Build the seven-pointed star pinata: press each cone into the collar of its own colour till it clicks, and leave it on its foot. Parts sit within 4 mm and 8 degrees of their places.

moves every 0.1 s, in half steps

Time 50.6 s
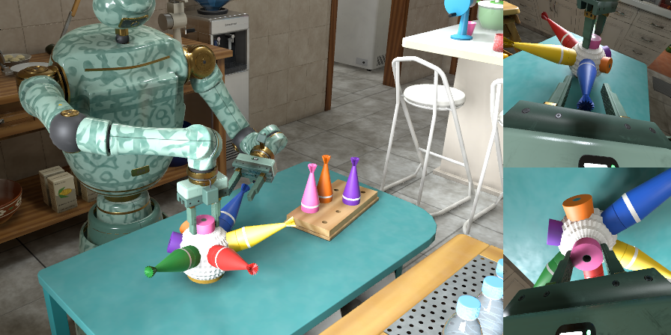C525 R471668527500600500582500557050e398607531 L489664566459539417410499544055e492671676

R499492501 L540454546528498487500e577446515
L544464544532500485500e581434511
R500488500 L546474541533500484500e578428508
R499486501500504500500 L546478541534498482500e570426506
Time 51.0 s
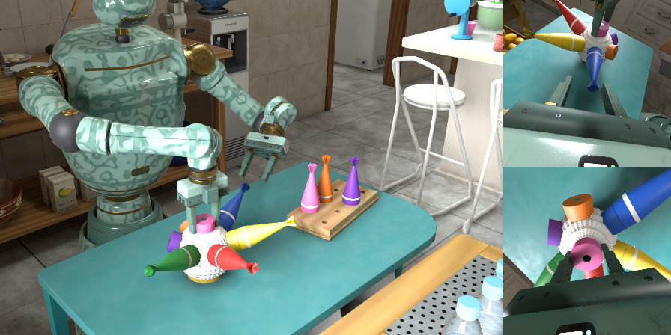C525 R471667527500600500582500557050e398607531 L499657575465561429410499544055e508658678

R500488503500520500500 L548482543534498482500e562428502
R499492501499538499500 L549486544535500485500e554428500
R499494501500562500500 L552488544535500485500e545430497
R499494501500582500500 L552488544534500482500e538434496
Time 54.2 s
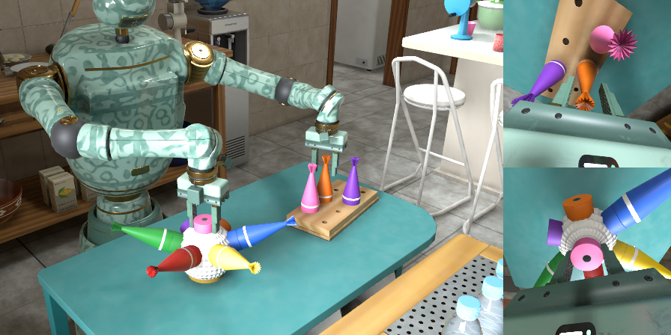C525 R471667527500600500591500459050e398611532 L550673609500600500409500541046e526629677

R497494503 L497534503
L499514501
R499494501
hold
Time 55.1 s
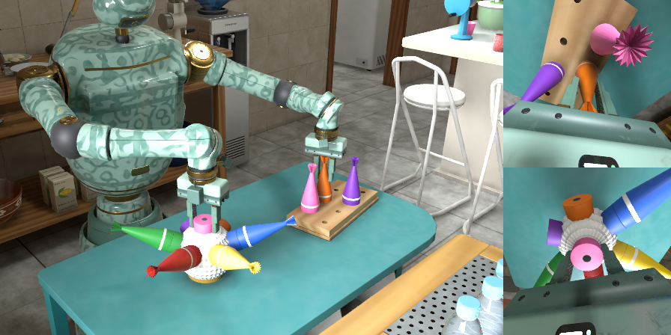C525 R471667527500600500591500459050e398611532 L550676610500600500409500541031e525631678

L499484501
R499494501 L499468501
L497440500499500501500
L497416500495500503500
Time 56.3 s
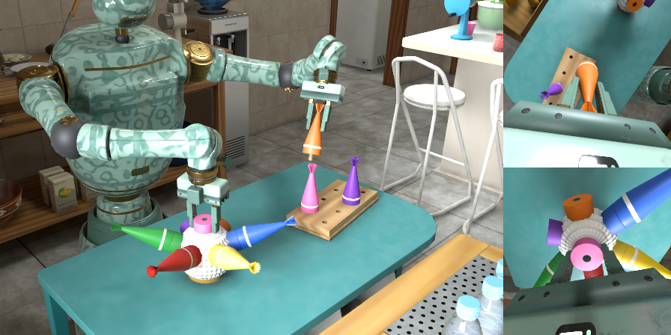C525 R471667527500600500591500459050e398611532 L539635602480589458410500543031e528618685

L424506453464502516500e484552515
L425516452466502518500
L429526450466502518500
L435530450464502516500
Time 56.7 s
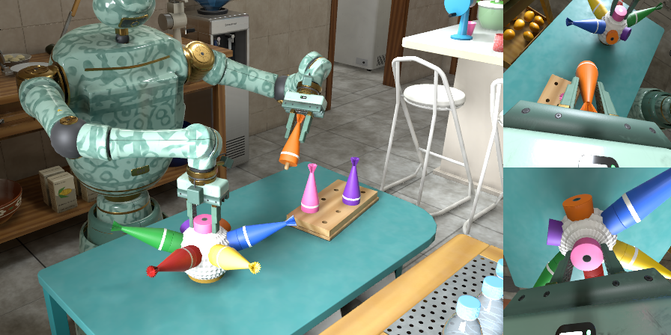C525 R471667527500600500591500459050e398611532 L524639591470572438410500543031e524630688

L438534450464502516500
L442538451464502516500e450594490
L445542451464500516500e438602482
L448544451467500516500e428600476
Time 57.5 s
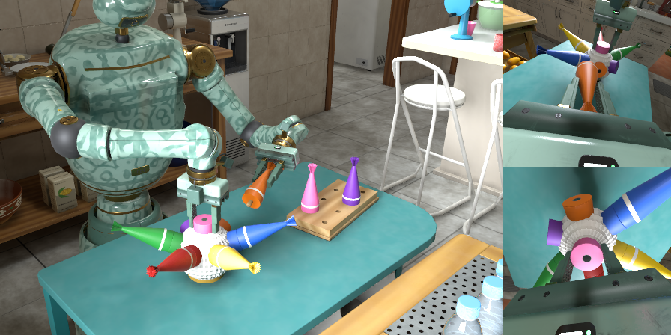C525 R471667527500600500591500459050e398611532 L503661569459533415410500544031e498666678

L474548463496500502500
L486530477
L492514491
hold
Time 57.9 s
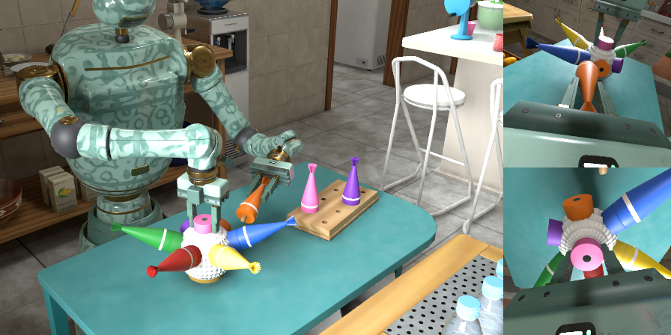C525 R471667527500600500591500459050e398611532 L500667564458532415410500544031e493670673

hold
hold
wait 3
R499500501 L490498505
R499506501 L481498507
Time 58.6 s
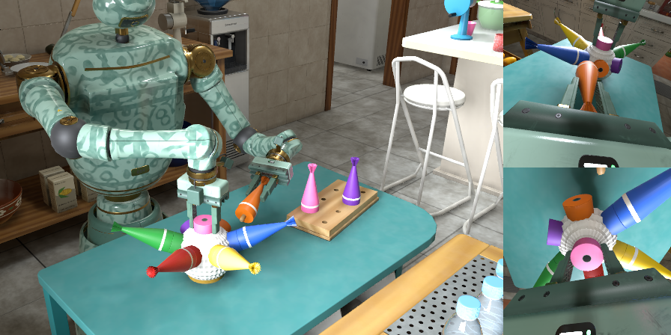C525 R471668527500600500591500459050e398612532 L499667564459532415410500544031e493670674

L464500511500502500500
L451502513503502500500e478514513
L455504508e478514510
L465504501e485508502
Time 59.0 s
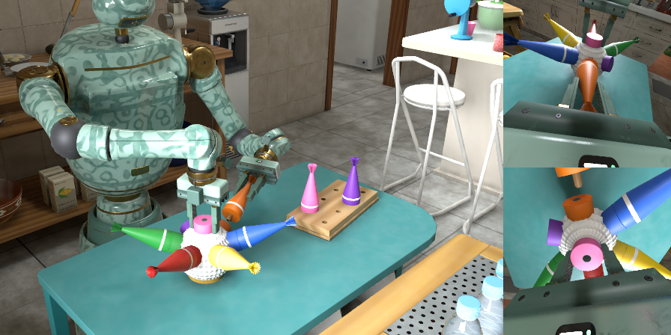C525 R471668527500600500591500459050e398612532 L490667566458533415410500544031e489673676

L478504494500502500500e491504495
L488504489
L494504486
L492504485
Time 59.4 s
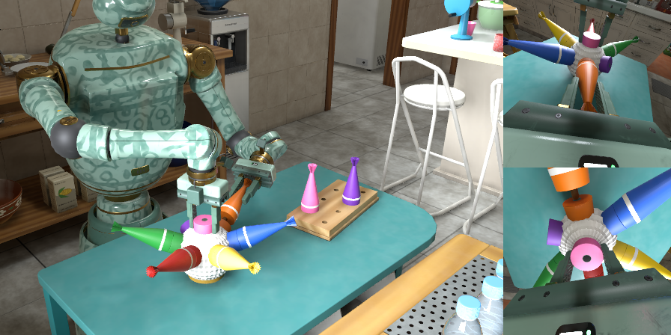C525 R471668527500600500591500459050e398612532 L487669564457533416411499545031e487673675

L492506482
L490506481
R500504503 L490506478
R502504504 L489506479
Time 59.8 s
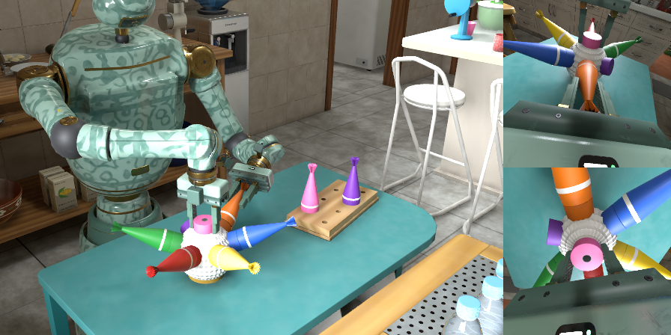C525 R471668527500600500591500459050e398612532 L486670560457533416411500545032e486674671

R502504507 L491506484
R503504511 L489508482
R505504512 L489504482
L489504488
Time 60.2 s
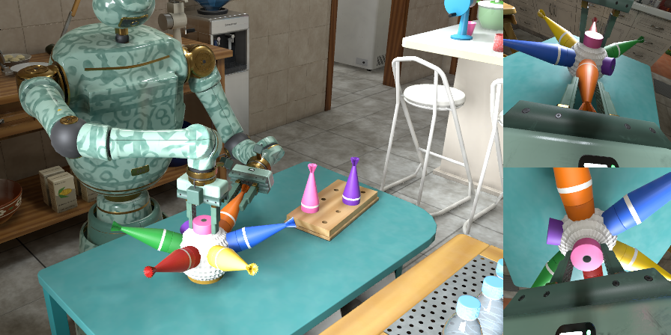C525 R470668527500600499591500459049e398612532 L486670559458533416410500545032e486674670

R505504510 L496498502
R503504505 L501492517
R500504503 L502490518
hold
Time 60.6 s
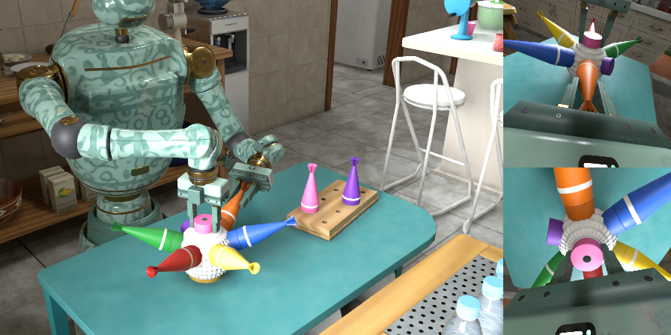C525 R471668528500600500592500460049e398612532 L486670561458533416411500545032e486674672

hold
hold
L500496506500500500524
hold
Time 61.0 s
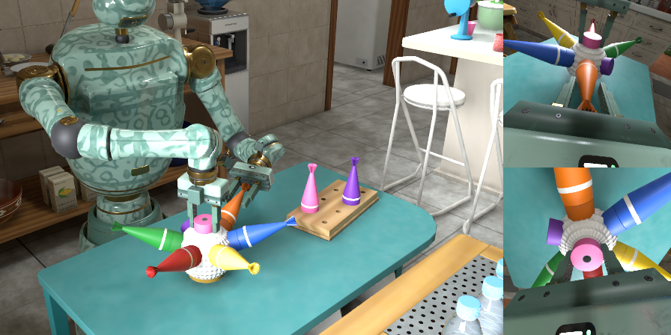C525 R471668528500600500591500459049e398612532 L486669561458533416411500545055e486674672

L502498504
hold
R497502497 L501498501
R497496497 L503492508
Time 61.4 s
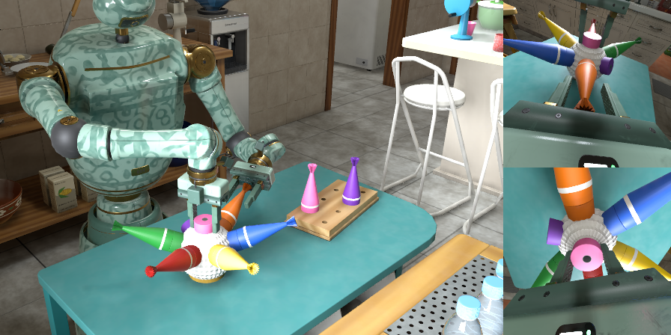C525 R471668528501600500591500459049e398612532 L486669562458533416411500545055e487674673

R497490497 L508482515501500499500e509494508
R499488499 L521464527507500495500e532482512
L536448538514500494500
L549452544522498490500
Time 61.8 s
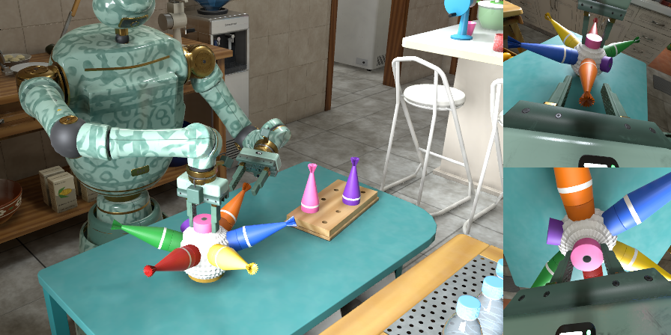C525 R471667527500600500591500459049e398611532 L492661568459541418411499545055e494670676

L558462543529498486500
R499490501 L561472543533500484500
R499486501500504500500 L560478540533500484500
R499486501500520500500 L562484539533498484500e558432501
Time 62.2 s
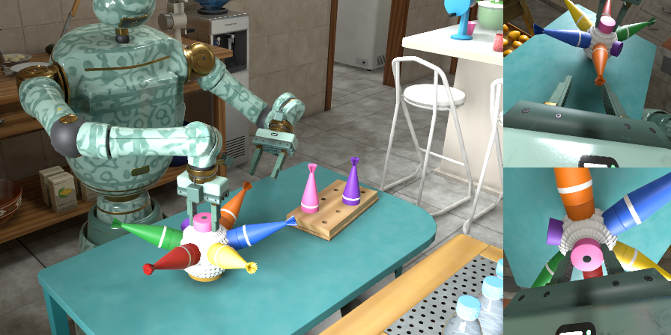C525 R471666527500600500590500456049e398611532 L505656576466563431410499544055e511654679

R499492501500538500500 L562486539532498485500
R499494501500562500500 L563488537532500485500
R499494501500580500500 L565490539533500484500
R500494503500588500500e500522503 L567490539533498484500
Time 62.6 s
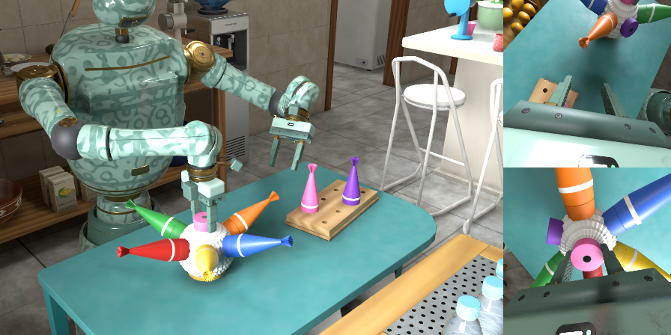C525 R471666527500600500558500419049e398612532 L519654584474581448410499544055e521640678

R499494501500586500500 L566490540533498484500
R499496501500572500500 L566494540533498484500
R500494500500552500500 L567494539533498484500
R497500503500526500500 L566494537533498484500
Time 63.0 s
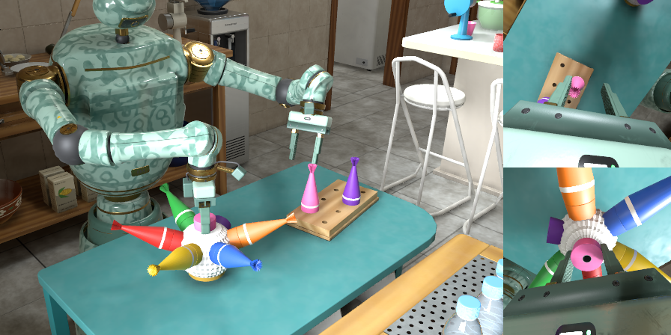C525 R471666527500600500514500401049e398616533 L534653592485594469409499542055e526629676

R499504501500508500500 L567494539533498484500
R499502501 L570496538533500484500
L575496540532500483500
L585498543527498484500
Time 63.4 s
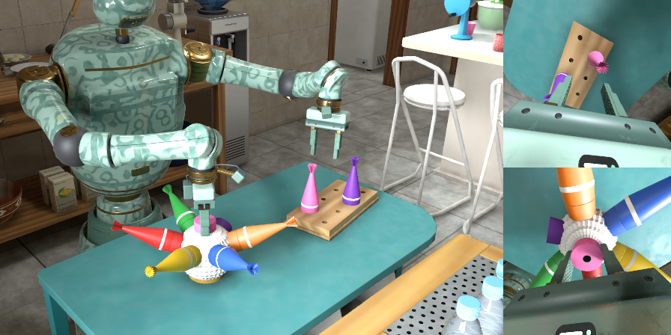C525 R471667527500600500513500401049e398617533 L547653599495599490409499542055e529621671

L592498544521498489500e503488476
L587498540514500494500e499498477
L577500534
L557502524
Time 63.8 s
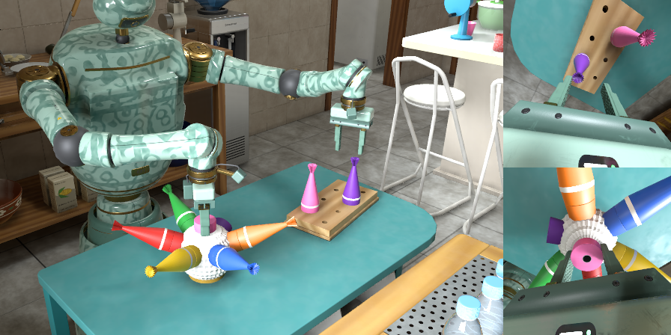C525 R471667527500600500513500401049e398617533 L568653608499600501409499542055e529619666

L535502515
L515500508
hold
R499494501499502499500
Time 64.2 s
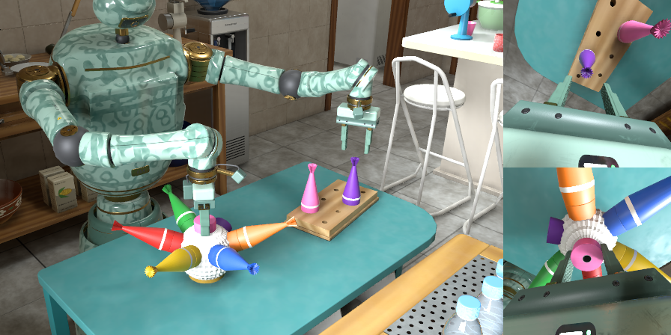C525 R471667527500600500513500401049e398617533 L571653609500600500409500542055e529619665

hold
R499494501500500500500
hold
hold
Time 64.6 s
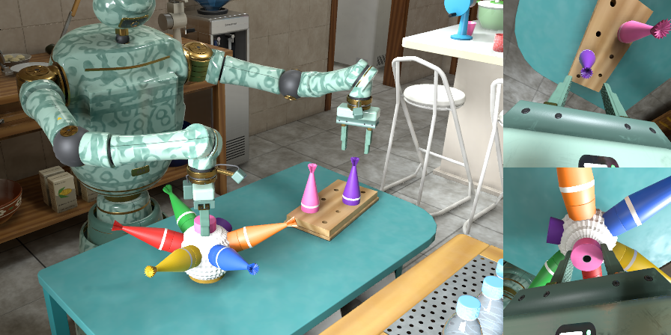C525 R471668527500600500513500401049e398617533 L571653609500600500409500542055e529619665

L497510497
L497524495
L495546488
L494564486
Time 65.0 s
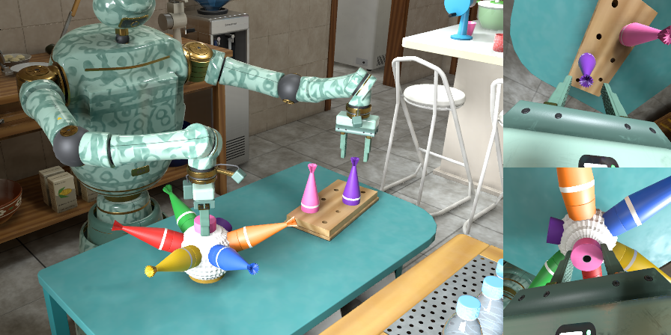C525 R471667527500600500513500401049e398617533 L570660607500600500409500542055e528622664

L495576490
L497576497500500500491
L499556501
L499534501
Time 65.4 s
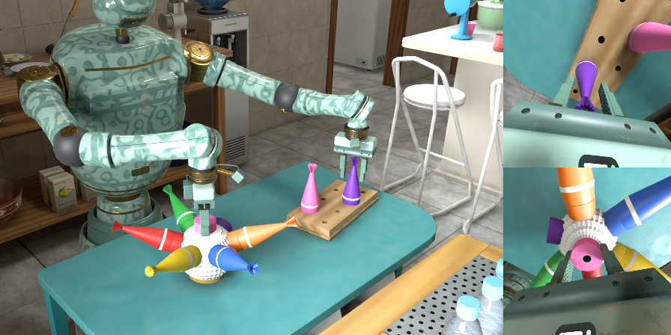C525 R471667527500600500513500401049e398617533 L570675606500600500409499542046e526630663

L499514501
L499504501499500499500
L499498501
L499496501500500500482
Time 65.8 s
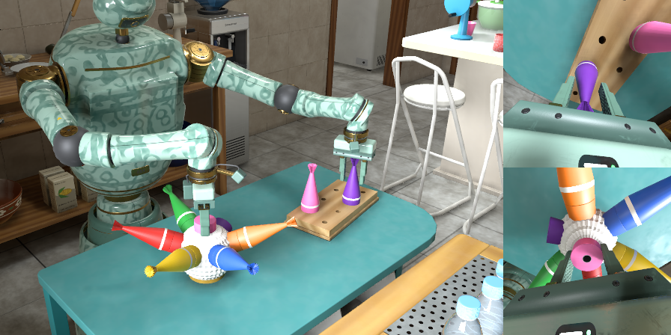C525 R471667527500600500513500401049e398617533 L570676606500600500409500542033e526631663

hold
L499496501
L499486501
L499468501
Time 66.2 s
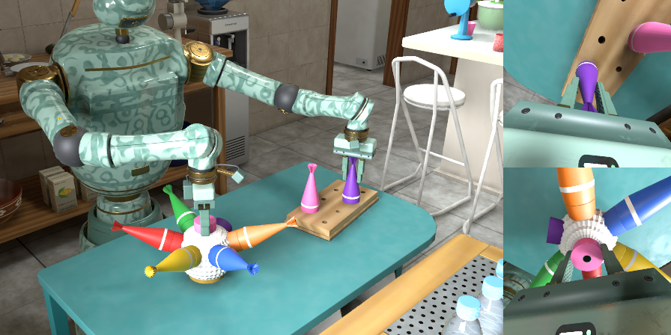C525 R471668527500600500513500401049e398617533 L570674606500600500409500542031e526630663

L499442501497500500500
L496420499493500502500
L490406494485500508500
L479406487478502513500
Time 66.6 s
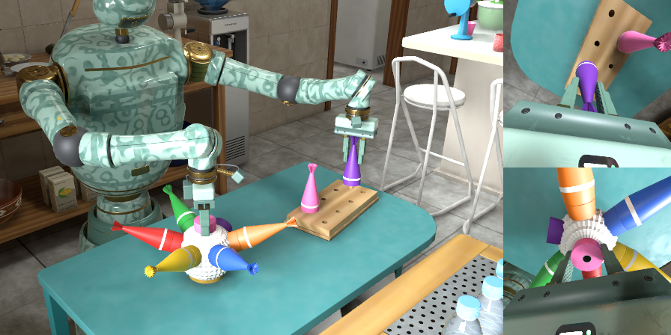C525 R471668527500600500513500401049e398617533 L569657605496600492409500542031e528624664

L463420475471502514500
L448440465467502516500
L438462455466502518500
L432476453466502518500e494528516
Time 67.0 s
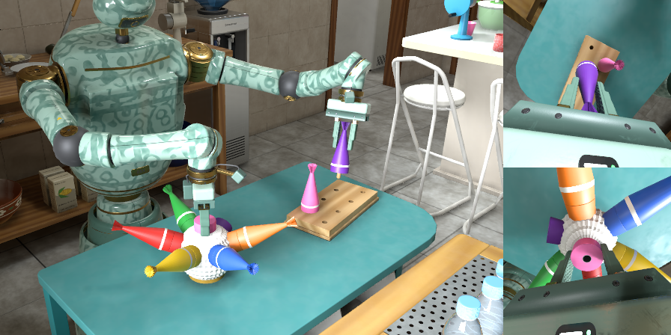C525 R471668527500600500513500401049e398617533 L558646597485594470410500543031e529621669

L429488450466502518500e490540515
L426496450466502518500e485546514
L426504450466502518500
L428508452466502518500
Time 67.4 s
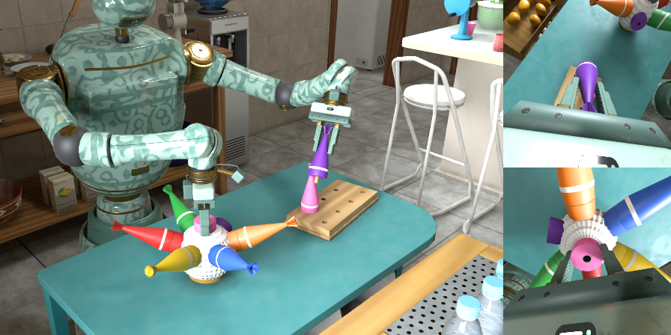C525 R471667527500600500513500401049e398617533 L543646586474582448410499544031e526630672

L431512454466502518500
L429514456464502516500
L431516457464502516500e459574501
L431520460467502516500e452578494
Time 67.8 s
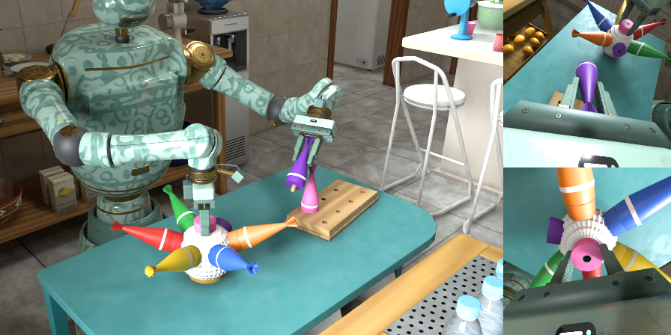C525 R471667527500600500513500401049e398617533 L528649577464562430411499545031e519644673

L433522461467504516500
L431524460467502516500
L427534462468502515500
L421542462472502513500
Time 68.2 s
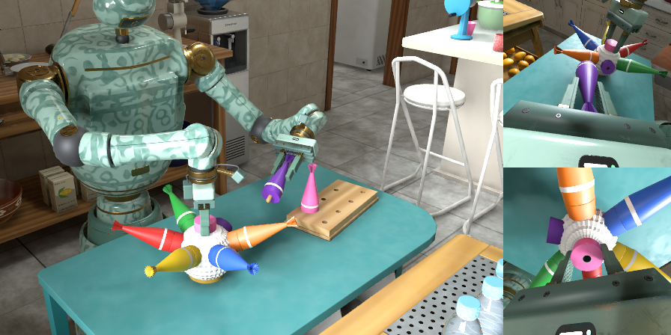C525 R471667527500600500513500401049e398617533 L513656569457540419411500547031e506660671

L424548465481502510500e420562482
L435550471489500506500
L452540484496500502500
L471528493
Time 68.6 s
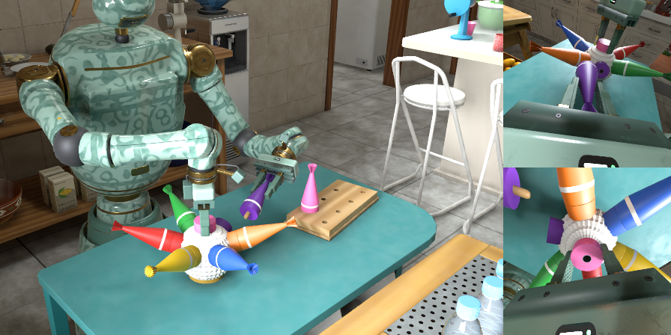C525 R471667527500600500513500401049e398617533 L501665563456532416411500547031e492670668

L486512498
hold
hold
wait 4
R499500501 L490500505
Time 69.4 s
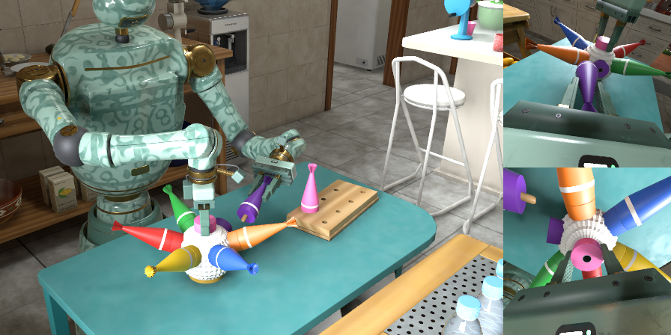C525 R471668527500600500513500401049e398617533 L500666563456533416412500547031e491671668

R499504501 L481500507
R499504501 L465502512500502500500
L455504514501504501500
L458506508501504501500
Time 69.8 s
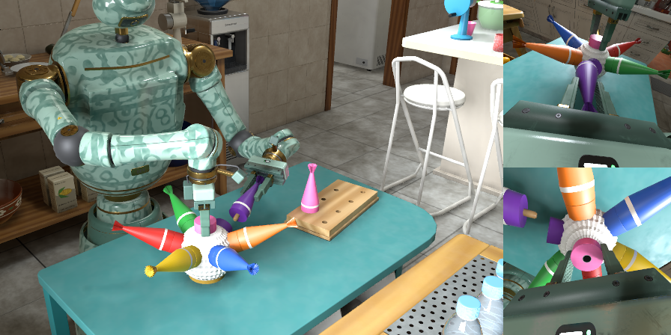C525 R471668527500600500513500401049e398617533 L494667565455533417412500548031e488673671

L467506500
L478504494500502500500
L488504489
L494504486
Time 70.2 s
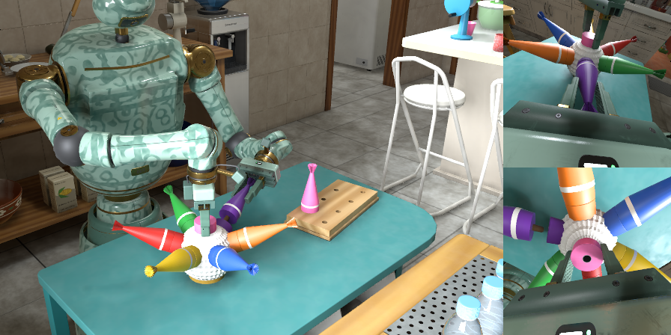C525 R471668527501600500513500401049e398617533 L489668564454533418413499549032e486674671

L492504485e489506482
L489504482
L489506479
R499502501 L489508479
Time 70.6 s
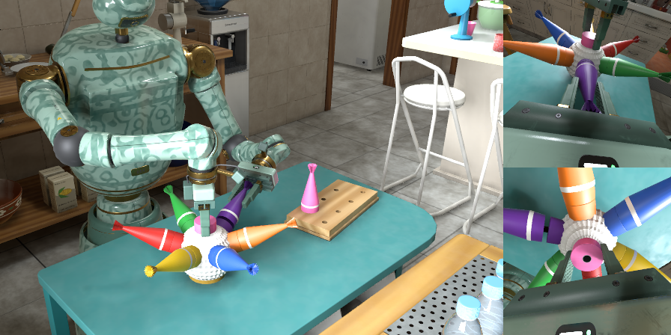C525 R471668527501600500513500401049e398617533 L487669560454533418413499549032e484675667

R499502504 L488508481
R502502507 L489506482
R503502511 L489506482
L488504484
